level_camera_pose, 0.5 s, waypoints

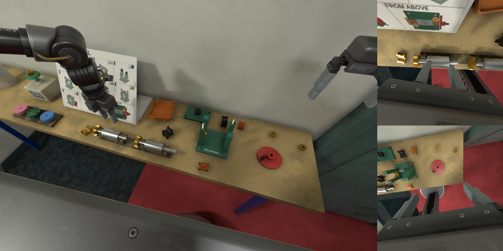R 349 256 264, 0 100 0, 98 0 -21, 110. L -317 503 401, -1 100 -6, 89 -1 -45, 42. Base. Head 12 54. Camera 1483, 0 81 59, 100 0 0
R587564316500600500598500479110 L421626350499600494589499455042 B500500500 E500500

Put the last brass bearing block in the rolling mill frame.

L389632352500600499586499450045
